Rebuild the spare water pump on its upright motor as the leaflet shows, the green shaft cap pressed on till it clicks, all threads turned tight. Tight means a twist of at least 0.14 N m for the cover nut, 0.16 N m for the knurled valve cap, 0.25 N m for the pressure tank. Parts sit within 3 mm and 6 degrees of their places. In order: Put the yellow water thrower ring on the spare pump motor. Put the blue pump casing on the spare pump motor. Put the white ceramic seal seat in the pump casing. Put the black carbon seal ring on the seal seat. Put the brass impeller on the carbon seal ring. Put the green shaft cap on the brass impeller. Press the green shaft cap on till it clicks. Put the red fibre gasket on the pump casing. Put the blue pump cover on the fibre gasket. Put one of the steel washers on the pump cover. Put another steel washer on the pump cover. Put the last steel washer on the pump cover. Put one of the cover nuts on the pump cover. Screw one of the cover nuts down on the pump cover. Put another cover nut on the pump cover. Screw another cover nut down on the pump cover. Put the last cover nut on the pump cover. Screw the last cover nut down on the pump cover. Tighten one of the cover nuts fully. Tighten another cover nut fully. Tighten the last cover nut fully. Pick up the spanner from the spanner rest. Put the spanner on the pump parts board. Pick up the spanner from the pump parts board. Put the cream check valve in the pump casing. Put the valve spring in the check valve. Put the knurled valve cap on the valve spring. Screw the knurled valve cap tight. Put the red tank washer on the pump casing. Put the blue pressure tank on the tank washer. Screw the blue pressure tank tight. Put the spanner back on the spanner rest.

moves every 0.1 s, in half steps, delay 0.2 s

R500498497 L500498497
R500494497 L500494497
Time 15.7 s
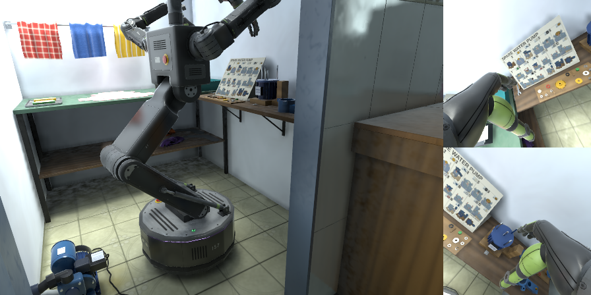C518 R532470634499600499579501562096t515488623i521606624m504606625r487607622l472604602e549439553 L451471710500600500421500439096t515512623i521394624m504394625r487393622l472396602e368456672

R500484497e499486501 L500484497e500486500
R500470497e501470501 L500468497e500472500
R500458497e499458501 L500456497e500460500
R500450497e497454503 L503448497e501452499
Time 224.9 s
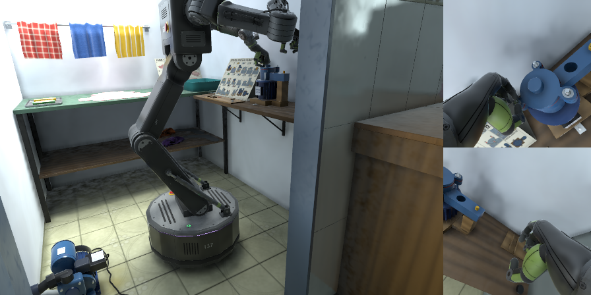C518 R579498582500600500587500550023t517521606i517573607m506544574r490540566l479539560e550475498 L559515666499600501402500480001t518465606i518442607m507456568r491460560l479461554e475444707

L500500503500566500500e494494503
L500500503499562499500i501506497m500500497
L500500503499558499500
L500500503499538499500t500494497m500499498r500499499l500499499
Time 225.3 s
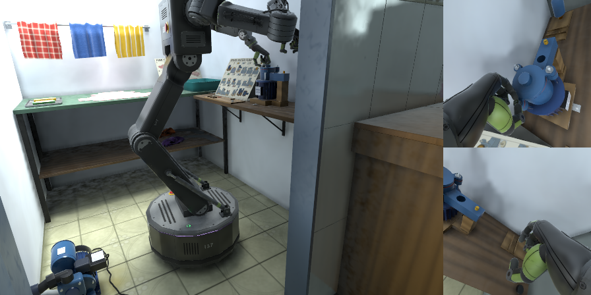C518 R579498582500600500587500550023t517521606i517573607m506544574r490540566l479539560e550475498 L560515666499600501406499533002t518466606i518442607m507456565r490459557l479460552e473444709

L498500504499516499500
Lr500498499
hold
Lt500495498i501505498
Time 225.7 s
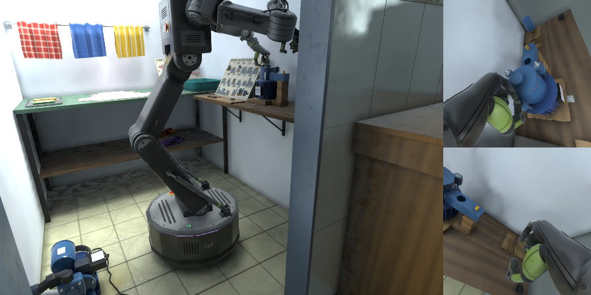C518 R579498582500600500587500550023t517521606i517573607m506544574r490540566l479539560e550475498 L560515666501600500416501554002t518465606i518442607m507455562r490458556l478459551e472447709

L498500504499502501500t500498499i500502499r500501500
L498500504499500501500t500501500i500499500
L498500504500478503500t500504501i500497500
L497500503501454501500t500505501i500496500e496490501
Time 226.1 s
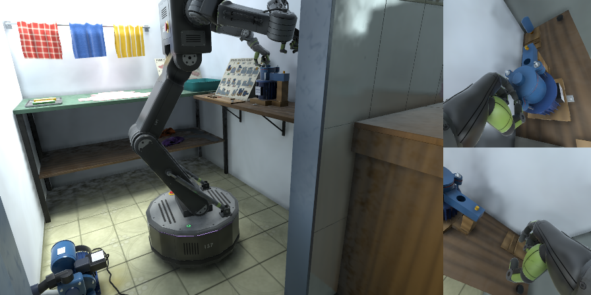C518 R579498582500600500587500550023t517521606i517573607m506544574r490540566l479539560e550475498 L560515667501600500416501554003t519466606i518441607m507455562r490458556l478459551e472447709

L496500498500442500500e499508501
L496500498500436500500t500501499
L497498500500430500500i499498500
L499498499500424500500
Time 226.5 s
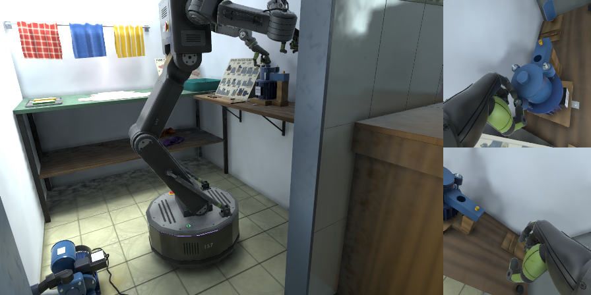C518 R579498582500600500587500550023t517521606i517573607m506544574r490540566l479539560e550474498 L559515667499600500401499512009t519470606i518438607m507455562r490458556l478459551e472447709

L499498499501416499500
L499496499501402499500
L497496497500388500500i500499501m500501503r500501502l500501501
L499496496500382500500t499500501m500501506r500499504l500501503e590504441
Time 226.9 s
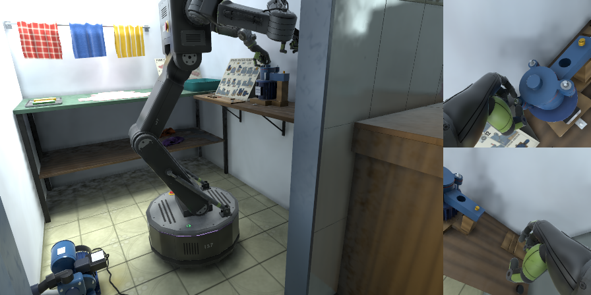C518 R579498582500600500587500550023t517521606i517573607m506544574r490540566l479539560e550475498 L559515667500600500409500458009t519470605i518437607m507455562r490458556l478459551e479449706

L496498496500382500500t499496501i500504501m499501512r500501510l501502509
L496496496501382501500r500501508
L496496496501392501500t500498500i501505500e572512433
L496498496501432501500i500501499m500500501l500500501
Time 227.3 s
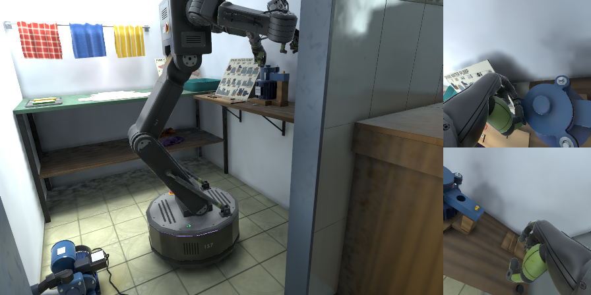C518 R580498582500600500587500550023t517521606i517573607m506544574r490540566l479539560e550475499 L559515667501600499474500404005t518468607i518439608m506457573r490460565l479461558e496451694

L497498500501484501500t501496498i501504498m500500498r500500498l500500499
L496502501500546503500t500493497i501506496m500500497r500500497l500500497
L497498503499594501500t500493497i501507497m500500497r500500497l501500497e448478552
L497498503500616500500m500500497r500500497
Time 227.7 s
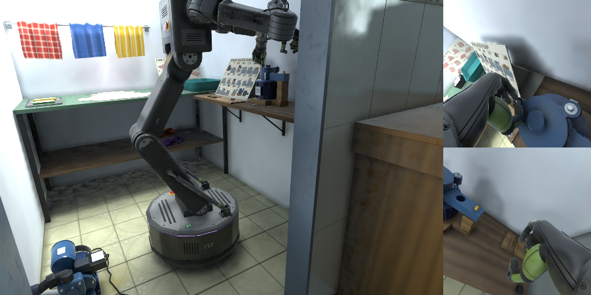C518 R580498582500600500587500550023t517521606i517573607m506544574r490540566l479539560e549474498 L559515666500600500489500401002t518465606i518441607m506456572r490460564l479461558e499451690

L498498504500620500500t500494497m500500497r500500497l501499498e417482563
Re503504503 L498498504499618501500t500493497i501506497m500500497l500500498
L498500504499614499500i501506497m500500497r500500497l500500498
L500500503499602499500m500500497l500500498
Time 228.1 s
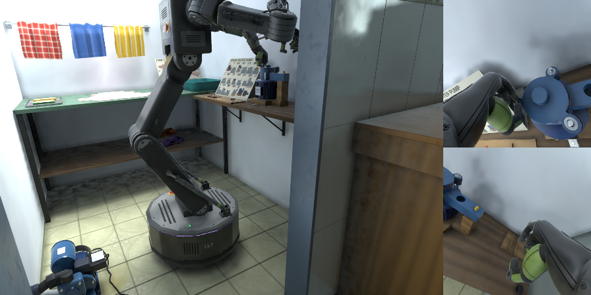C518 R579498582500600500587500550023t517521606i517573607m506544574r490540566l479539560e550476498 L559515666499600500417499444001t518465606i518441607m506456569r490460561l479460555e483447703

L500500503499590499500
L500500503499582501500m500500497r500499498l500499498
L500500503500574500500
L501500504499566499500
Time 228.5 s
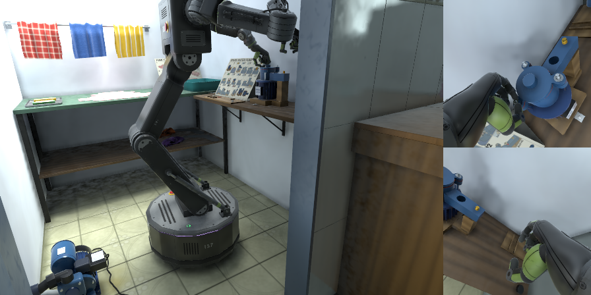C518 R579498582500600500587500550023t517521606i517573607m506544574r490540566l479539560e550475498 L560515666499600500400499509001t518465606i518441607m506456565r490460559l479460553e473446709

L501500504499564499500m500499498r499499499l500499499
L501500504499550499500t500497499i501503499m500499500r500500499
L501500504499528499500t499500500i500501500m500500501r500500501l500500501
L500500503497496500500t500502500i500498500r500501501l500501501
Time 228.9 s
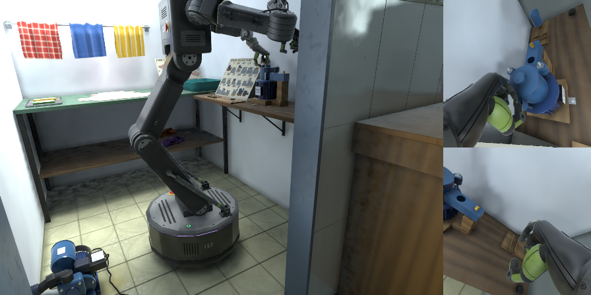C518 R579498582500600500587500550023t517521606i517573607m506544574r490540566l479539560e550475498 L560515666500600501414500551001t519465606i518441607m506456563r490459557l478459552e472449709

L498500504500464500500t499504500i499496500r500500501
L497500503500442500500
L496498501500436500500t499504501e501490499
L496498498499430501500i500498500
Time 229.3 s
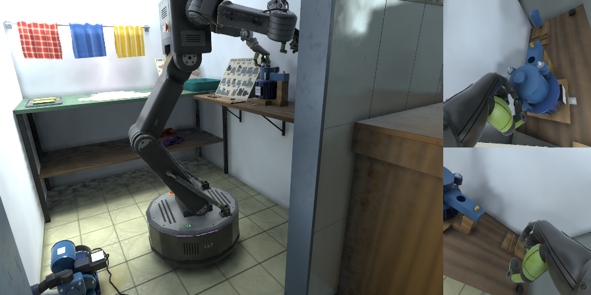C518 R580498582500600500587500550023t517521606i517573607m506544574r490540566l479539560e550475498 L560515667500600500406500534005t519467605i518438607m506456564r490459558l478460553e471447709

L497498500500424500500m500500501r500500501
L499498499501420499500
L497498497501408499500l500500501
L499496496500392500500m500500501e576506459
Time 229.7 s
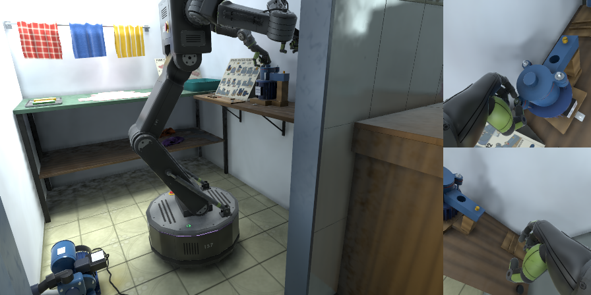C518 R579498582500600500587500550023t517521606i517573607m506544574r490540566l479539560e550475498 L559515667500600500402500480008t519469606i518437607m506456565r490459559l478460553e475448708

L499496496500384500500t499501500m500501504r500500502l500500502
L497496494500382500500t499498501i500502501m500500509r500501507l501501506e590508436
L496498496501382501500t499495500i500504501
Re501500501 L495496497501384501500t499496500e576512429
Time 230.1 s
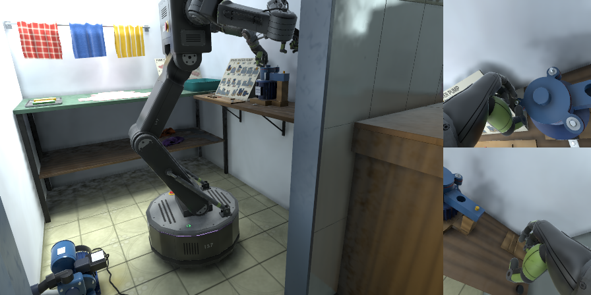C518 R580498582500600500587500550023t517521606i517573607m506544574r490540566l479539560e550475498 L559515667501600499448500415008t518470606i518437607m506457569r490460561l478460555e491449698

L495498497501418501500t500500499i500500499
L496498498t500499499i500501499m500500499r500499499
L496500501499524501500t501495498i501505498m500500497r500500497l500500498
L497498503499574501500t501493497i501507497e461480540
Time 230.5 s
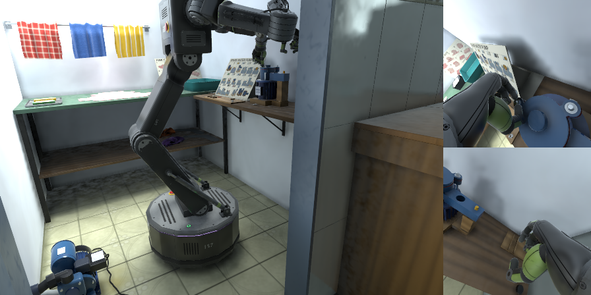C518 R580498582500600500587500550023t517521606i517573607m506544574r490540566l479539560e550475498 L559515666500600501503501400005t517467606i518439607m506456574r490460566l479461559e501451688

L497498503500600500500m500500497r500500497l501500497
L498498504500606500500t500493497i501506498m500500497r500500497e432478556
L500500503500606500500m500500497l501499498
L500500503500606500500m500500497r500500497l500500498
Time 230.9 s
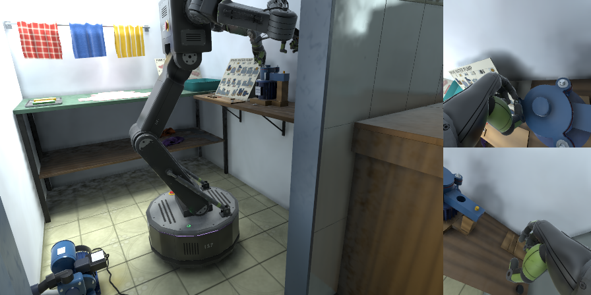C518 R579498582500600500587500550023t517521606i517573607m506544574r490540566l479539560e550475498 L559515666500600500442500418002t518466606i518441607m506456570r491460562l479461556e491447698

L500500503500604500500t500492497i501506497m500500497l500500498e425494545
L500500503500600500500i501507497m500500497r500500497l500500498
L501500504499574499500
L500500506499534499500m500500497r499499498l500499498
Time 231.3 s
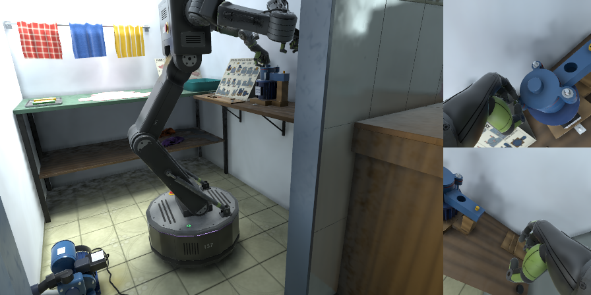C518 R579498582500600500587500550023t517521606i517573607m506544574r490540566l479539560e550475498 L559515666499600501402500481002t518465606i518441607m506456566r491460559l479461554e476446707

hold
hold
Lt500493497i501506497m500499499r500499499
Lt500497499i501503499
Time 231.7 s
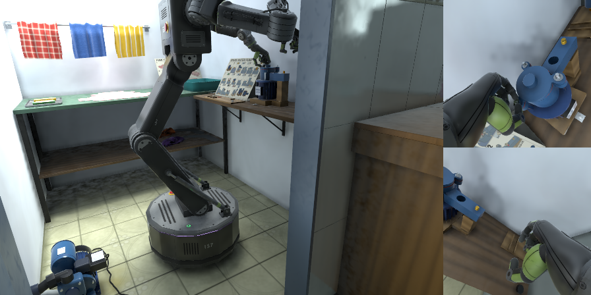C518 R579498582500600500587500550023t517521606i517573607m506544574r490540566l479539560e550475498 L560515666500600500400500496002t518466606i518441608m506456563r490459557l479460552e473446708

Lt500501500i500499500m500500501r500501500
L500500503t500503501i500498500m500501501r500501501
Lt500505501i499496500
Li499496500
hold
L497498500t500500499i500498500m500500503r500500502l500501502
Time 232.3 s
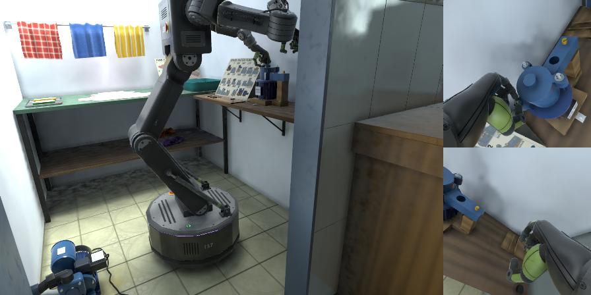C518 R580498582500600500587500550023t517521606i517573607m506544574r490540566l479539560e550475498 L560515667500600500400500495006t518469607i518439608m506456564r490460558l479460552e473446708

Lt499500499m500500504r499500503l501501503
Lm500500504l501501503
Lt499500500m500500505r500500502
Lm500500505r500500502l500500502
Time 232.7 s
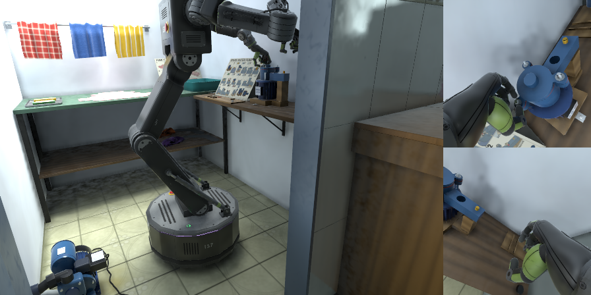C518 R579498582500600500587500550023t517521606i517573607m506544574r490540566l479539560e550475498 L560515667500600500400500495009t518470606i518436608m506456567r490460560l478461554e473446709

Lm500500505r500500502
Lr500500502
Lr500500502l501500502
Lm500500501r500500502
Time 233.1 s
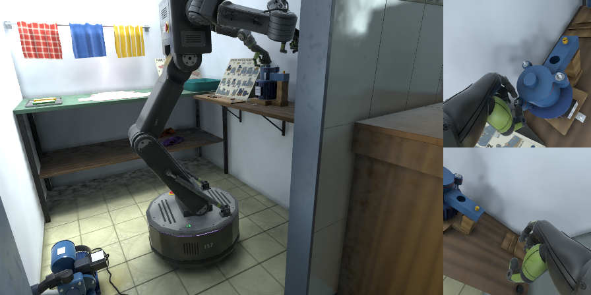C518 R579498582500600500587500550023t517521606i517573607m506544574r490540566l479539560e550475498 L560515667500600500400500495009t517470606i518436608m506457573r490460563l478461556e473446709

L497498497r500500502
Ll500500502
Lr500499501
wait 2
L497478500
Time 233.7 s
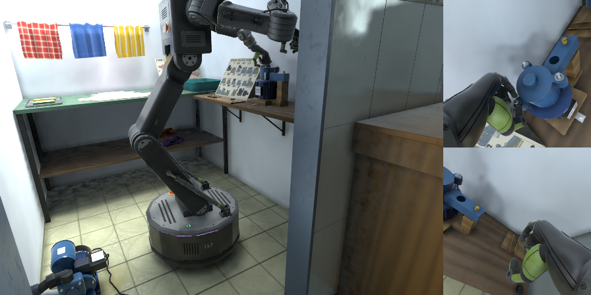C518 R579498582500600500587500550023t517521606i517573607m506544574r490540566l479539560e550475498 L560515667500600500400500495009t517470606i518436608m506457574r490460566l479461560e473447708

L496456498
L486446499500488500500e490470501
L473452500500474500500
L455464503500452500500
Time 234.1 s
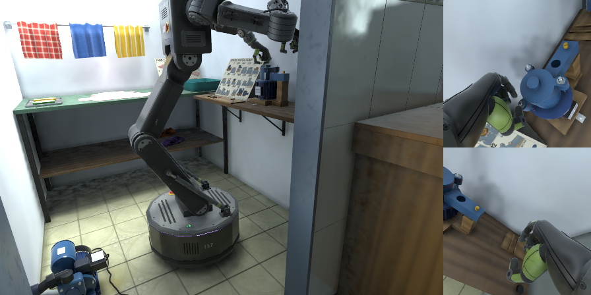C518 R579498582500600500587500550023t517521606i517573607m506544574r490540566l479539560e550475498 L559508667500600500400500492009t517470606i518436608m506457574r490460566l479461560e472443709

L436478506500436500500
L421498523500446500500
L411518542500468500500
L402538561e399524528
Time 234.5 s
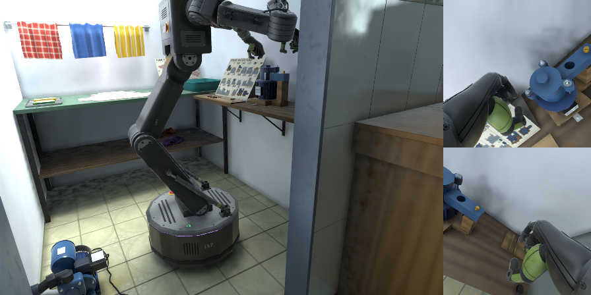C518 R580498582500600500587500550023t517521606i517573607m506544574r490540566l479539560e550475498 L546503669501600500410501456009t517470606i518436608m506457574r490460566l479461560e467441710

L397548571
L398552572
L401552570
L413546562
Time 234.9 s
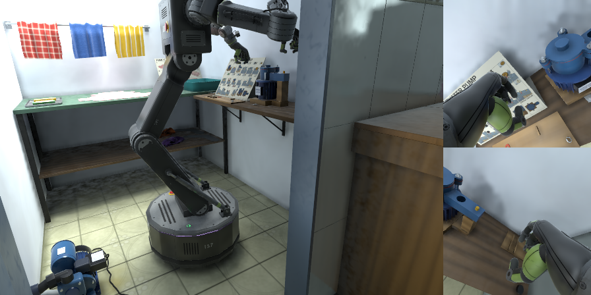C518 R579498583500600500587500550023t517521606i517573607m506544574r490540566l479539560e550475498 L526513684501600500413501451009t517470606i518436608m506457574r490460566l479461560e441448715

L426538550501500501500
L446526535
L463518525
L482508513
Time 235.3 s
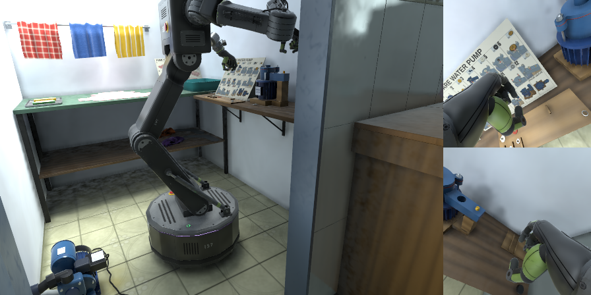C518 R579498583500600500587500550023t517521606i517573607m506544574r490540566l479539560e550475498 L510522695500600500413500451009t517470606i518436608m506457574r490460566l479461560e419454712

hold
hold
hold
hold
hold
